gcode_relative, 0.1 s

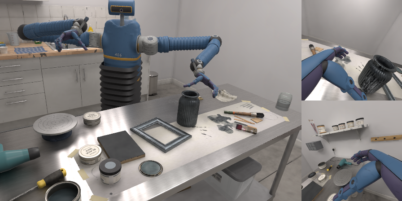R 736 -37 362, 61 56 -55, 73 -67 14, 116, tips 15 -27 139, 23 111 142, 6 111 142, -11 111 137. L 595 663 147, 80 -31 -51, -35 -94 3, 116, tips 15 49 123, 23 -135 125, 6 -135 125, -11 -136 120. Camera 1889 616 647, -90 -16 -42, -20 98 6

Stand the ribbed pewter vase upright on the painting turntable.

T1 G91 G1 X0.0 Y-0.1 Z0.0
T2 G91 G1 X10.3 Y-3.4 Z-8.2 A0.1 B0.0 C-0.4 S116.2
